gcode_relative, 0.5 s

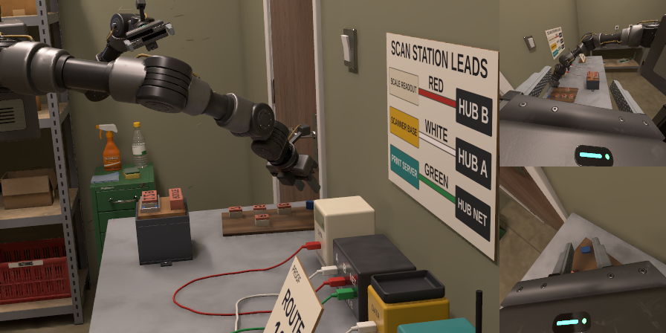R 748 -312 68, 58 40 -71, 57 -82 0, 36. L 465 94 432, -7 -99 -9, -95 9 -30, 110. Base. Camera 72 -1983 559, 29 93 -23, 95 -31 -6

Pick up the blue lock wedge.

T1 G91 G1 X0.8 Y0.2 Z-8.6 A0.0 B0.0 C-2.0 S31.8
